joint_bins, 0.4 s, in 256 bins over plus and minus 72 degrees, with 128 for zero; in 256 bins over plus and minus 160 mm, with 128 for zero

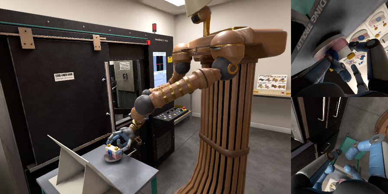R joints 106 67 -120 138 35 -75 -59, 451 -430 947, 37 -7 -93, -15 98 -13, 14, tips 0 0 179, 35 0 132, 0 34 132, -34 0 132. L joints -5 71 -119 86 28 -108 48, 674 -53 927, 74 48 -47, -54 84 0, 108, tips 0 53 178, -26 0 113, 3 -74 182, -77 0 179. Torso joints 460. Base. Camera 665 937 1492, -22 -95 -22, -97 23 -5

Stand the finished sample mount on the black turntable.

128 128 128 128 128 128 128 18 128 128 128 128 128 128 128 128 128 128 128 128 131 134 130 137 130 124 127 122 128 128 128 128 128 128 128 128 128 128 128 128 128 128 128 128
